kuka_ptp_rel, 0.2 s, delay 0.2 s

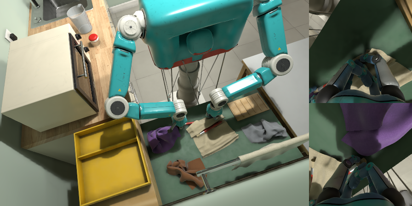R joints 52 39 -93 107 51 -67 -87, 304 -161 768, 0 1 -100, -100 10 0, 10, tips 0 -10 125, -17 0 78, 0 14 126, 11 0 101. L joints 47 16 -83 91 47 -79 -1, 307 34 763, 1 0 -100, -5 100 0, 3, tips 0 7 120, -18 0 77, 0 -9 122, 11 0 98. Torso joints 538. Base. Camera 670 -264 1773, -48 0 -88, 25 96 -14

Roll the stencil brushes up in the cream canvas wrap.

R: PTP_REL {A1 -0.18, A2 0.35, A3 0.14, A4 0.39, A5 -0.10, A6 -0.13, A7 0.69}
R: GRIP(0.0)
L: PTP_REL {A1 -0.01, A2 0.13, A3 0.01, A4 0.00, A5 0.02, A6 0.08, A7 -0.11}
L: GRIP(3.8)
